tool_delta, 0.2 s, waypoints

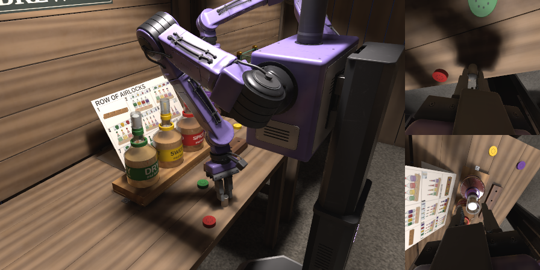R 19 362 1226, 0 100 0, 100 0 -10, 42. L 64 630 779, 9 98 -16, 87 0 50, 22. Base. Camera 671, -1 46 89, 100 1 0

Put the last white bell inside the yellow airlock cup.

R515505507500500499520 L500499488500500500490 B500500500
